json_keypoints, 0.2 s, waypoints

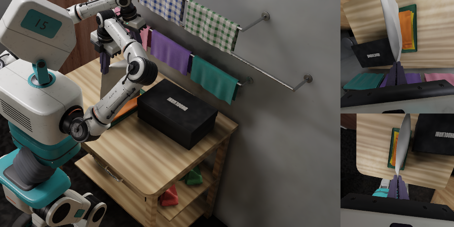R 334 -65 313, 0 9 -100, -8 -99 -9, 3. L 544 -78 311, 15 -22 -96, 11 97 -20, 2. Base. Camera -694 -1092 1480, 60 40 -70, 60 -79 7
{"right": {"points": [333.6, -75.6, 432.5, 334.9, -53.4, 314.0, 333.1, -76.4, 312.0]}, "left": {"points": [526.3, -51.8, 427.0, 545.0, -67.5, 309.0, 542.6, -88.8, 313.5]}, "base": [0.0, 0.0, 0.000]}

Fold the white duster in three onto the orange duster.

{"right": {"points": [333.8, -75.3, 432.8, 335.4, -51.5, 314.5, 333.6, -77.4, 312.1]}, "left": {"points": [525.6, -50.8, 427.3, 544.6, -68.1, 309.7, 542.4, -87.6, 313.9]}, "base": [-0.5, -0.1, 0.000]}
